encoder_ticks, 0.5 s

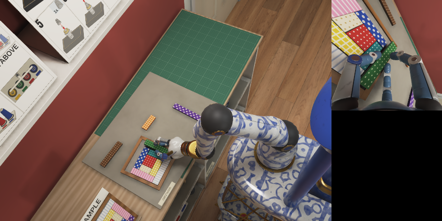R joints -42 41 -11 141 21 -57 77, 509 166 48, 85 10 -52, 31 -90 32, 26, tips 0 -23 146, 15 9 145, -19 13 146. Torso joints 511. Base. Camera 60 632 1447, 31 -39 -86, -87 -49 -9
1575,2518,1921,3651,2292,1397,2922,26,0,-23,146,15,9,145,-19,13,146,511,0,0,2048

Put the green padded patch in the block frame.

1575,2531,1925,3653,2293,1383,2928,11,0,-20,145,15,9,145,-17,9,145,511,0,0,2048
